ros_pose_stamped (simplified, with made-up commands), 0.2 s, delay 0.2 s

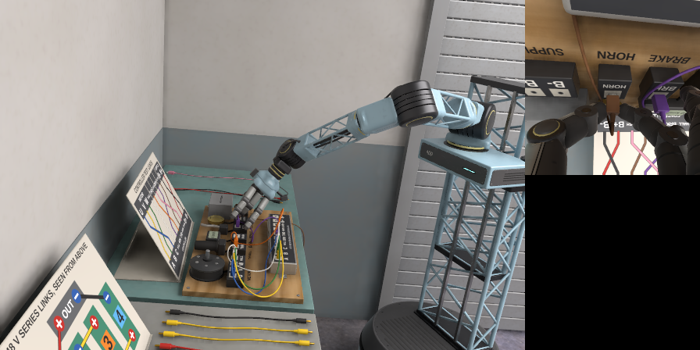R 883 -172 899, 60 -15 -78, 32 95 6, 11, tips 0 -18 175, 30 96 176, 0 16 177, -30 94 177. Base. Camera 1511 1387 1612, -39 -86 -32, -92 38 8
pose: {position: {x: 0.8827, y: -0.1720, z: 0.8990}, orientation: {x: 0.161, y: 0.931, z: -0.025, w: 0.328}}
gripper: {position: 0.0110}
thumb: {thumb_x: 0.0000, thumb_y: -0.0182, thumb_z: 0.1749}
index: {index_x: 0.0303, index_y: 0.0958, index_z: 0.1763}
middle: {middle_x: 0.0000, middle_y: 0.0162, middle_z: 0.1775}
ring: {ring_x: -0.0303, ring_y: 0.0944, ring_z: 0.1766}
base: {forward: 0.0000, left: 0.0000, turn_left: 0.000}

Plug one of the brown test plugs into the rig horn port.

pose: {position: {x: 0.8823, y: -0.1716, z: 0.8849}, orientation: {x: 0.161, y: 0.932, z: -0.025, w: 0.325}}
gripper: {position: 0.0002}
thumb: {thumb_x: 0.0000, thumb_y: 0.0023, thumb_z: 0.1653}
middle: {middle_x: 0.0000, middle_y: -0.0174, middle_z: 0.1589}
ring: {ring_x: -0.0303, ring_y: 0.0944, ring_z: 0.1767}
base: {forward: 0.0001, left: 0.0000, turn_left: 0.000}
